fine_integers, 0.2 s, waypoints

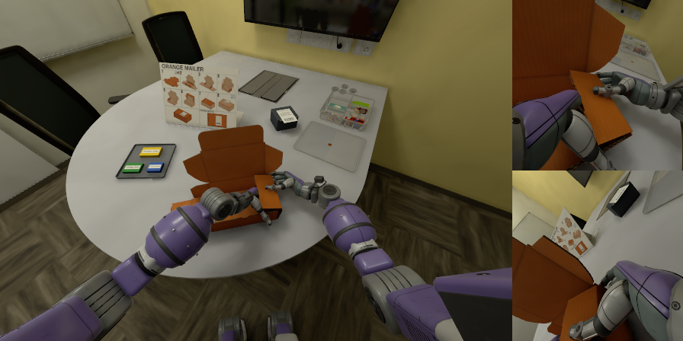R 498 -90 816, 3 99 -12, 95 -6 -31, 54, tips 32 -2 123, 15 90 126, 6 44 73, -10 40 65. L 400 -79 794, -29 -66 -69, -95 12 29, 72, tips 16 12 123, 15 -106 124, 6 -44 74, -10 -40 66. Base. Head -6 52. Camera 136 -8 1361, 61 -6 -79, -11 -99 0
49832,-9034,81570,-14608,-10333,-9443,5404,3226,-223,12285,1521,8985,12563,632,4376,7339,-1012,4048,6457,40008,-7899,79381,16633,-16806,3661,7202,1601,1246,12299,1544,-10553,12378,593,-4360,7399,-1007,-4019,6575,0,0,0,-1052,9077

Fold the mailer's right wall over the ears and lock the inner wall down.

49524,-8469,79358,-15223,-11774,-9442,4025,1519,504,12436,1502,8835,12564,634,4378,7306,-1010,4052,6393,39808,-8511,79481,16584,-17013,3484,6935,1590,976,12388,1620,-10595,12390,596,-4364,7338,-1004,-4018,6539,6,-3,-1,-1052,9064
